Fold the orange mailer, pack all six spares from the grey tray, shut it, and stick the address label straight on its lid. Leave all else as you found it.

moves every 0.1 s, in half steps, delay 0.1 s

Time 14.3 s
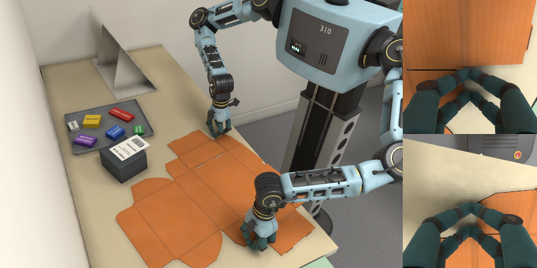C541 R522712503500600500561500420000t519497630i519506630m481505630r481495630e506632573 L544712385500600500560500420000t518505630i519493630m481494630r481506630e618640392

R503502512 Lr500477486
hold
Rt500510495i500484492m500485492r500515492
Rt500503498i500494497m500495497r500505497 Lt500484492m500523487r500477487
Rt500504498i500493497m500494497r500506497
R501498502t500511494i500483491m500484491r500516491 L501498502t500487493i500519489m500518489r500481489
R497470503t500516491i500476486m500477486r500523486 L502492499502500501500t500494497i500510495m500509495r500491495
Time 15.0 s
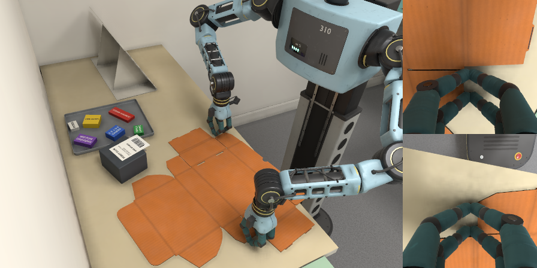C541 R523712505501600500560499420000t518496630i519507630m481506630r481494630e507630575 L544712387500600500560500420000t518504630i519494630m481495630r481505630e619640392

R485442498498500501500 L503484497505500505500t500499499i500502499m500501499r500499499
R451432471493500496500t500516492i500475486 L503482495511500510500i500502499m500501499
R418446441485500489500m500477487r500523487 L502486493516500514500t500499499i500502499
R389466415479500485500e474488465 L498490494521500515500
R375482400477498481500e472500449 L497494495523500517500
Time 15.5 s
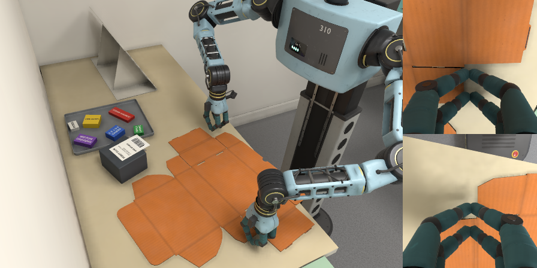C541 R517704502502600497560496420000t518497630i519507631m481505630r481495630e505627576 L544710387496600505560506420000t518505630i519492630m481493630r481507630e621639392

R367488394475498482500m500477486r500523486 L495494495523500517500
R367490392473500482500t500515491i500476485m500478486r500522486 L497496497523498517500
R371492395473500484500t500509495i500484491m500486492r500514492 L498496499521498515500
R377498402476500486500t500502499i500495497m500496498r500504498 L499498498518498514500
R400518418480500489500t500500499i500498498m500499499r500501499 L498500499514500513500
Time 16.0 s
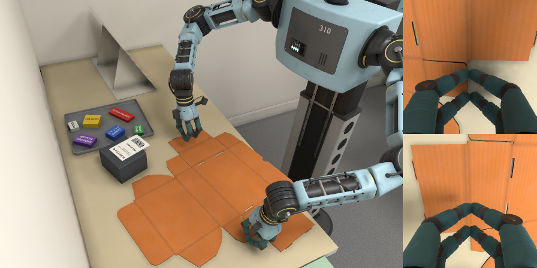C541 R490702480516597481558475423000t518496630i519507631m481505630r481495630e500630561 L543709386485597521558526423000t518506630i519492630m481493630r481507630e625640391

R427542442485500491500 L500504500513500511500
R458554467t500501499 L500506500
R481554484 L501510502
R495538495 Lm500503499r500497499
R500522500
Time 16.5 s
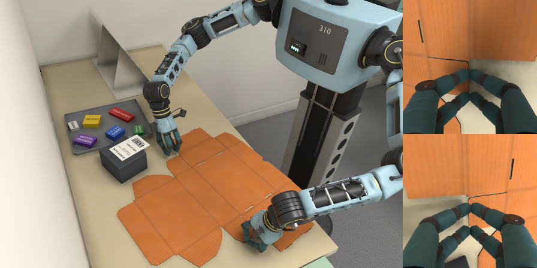C541 R478709471522594473557465425000t518495630i519508630m481507630r481493630e500635550 L542710386480594527557534425000t518506630i519492630m481493630r481507630e625640392

hold
hold
hold
hold
R506504500498502501500 L501504502
R510508499 L497508505500502500500
